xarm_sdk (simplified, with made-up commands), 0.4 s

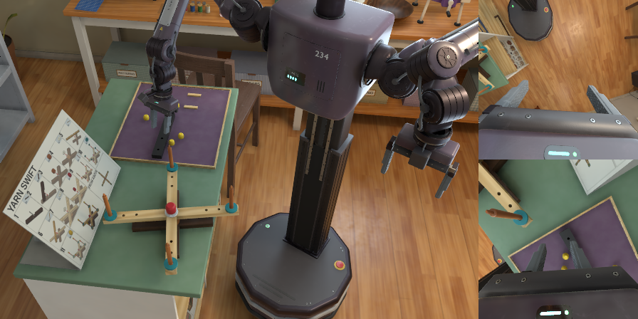R 236 -477 975, 23 1 -97, 4 -100 0, 44. L 331 359 1329, 0 0 -100, 0 100 0, 110. Base. Camera 1098 418 2084, -58 -38 -72, -56 83 1
right.set_servo_cartesian([236.3, -476.8, 975.3, -179.9, -13.2, 2.1])
right.set_gripper_position(342)
left.set_servo_cartesian([330.8, 358.7, 1328.8, -179.8, -0.1, 179.9])
left.set_gripper_position(850)
base.move(0.0, 0.0, 0.0)

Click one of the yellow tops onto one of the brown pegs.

right.set_servo_cartesian([158.3, -494.4, 916.8, -180.1, -4.0, -8.1])
right.set_gripper_position(280)
left.set_servo_cartesian([330.3, 359.1, 1328.6, -179.8, -0.1, 179.9])
base.move(0.1, 0.1, 0.0)
